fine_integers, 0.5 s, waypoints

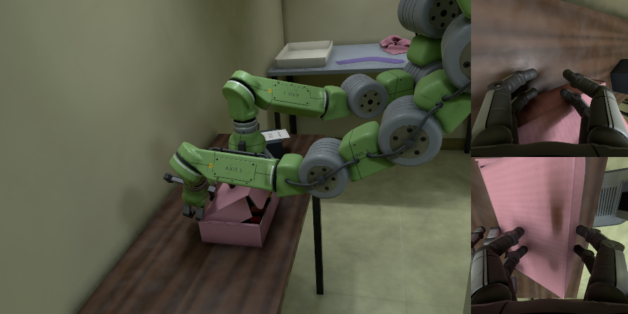R 524 -49 117, 1 -1 -100, -99 11 -1, 82, tips 18 -48 146, 18 50 147, -18 50 147, -18 -48 147. L 667 -39 49, 17 -55 -82, -25 -82 51, 40, tips 19 28 146, 18 -27 146, -18 -28 146, -18 27 146. Base. Camera 306 914 673, 23 -87 -44, -97 -20 -12
52387,-4858,11715,-20968,23304,-211,8151,1819,-4774,14646,1842,4976,14686,-1842,4996,14653,-1842,-4765,14679,66736,-3879,4867,25416,-2551,3152,3974,1866,2829,14634,1842,-2745,14648,-1842,-2834,14638,-1842,2737,14648,0,0,0

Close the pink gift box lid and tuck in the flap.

52293,-4907,9148,-20335,22604,-1647,5927,1819,-4217,14645,1842,3983,14670,-1842,3857,14673,-1842,-3797,14674,66750,-3846,4844,25415,-2562,3165,3983,1847,2842,14633,1842,-2753,14642,-1842,-2868,14694,-1842,2888,14652,-5,-66,-3
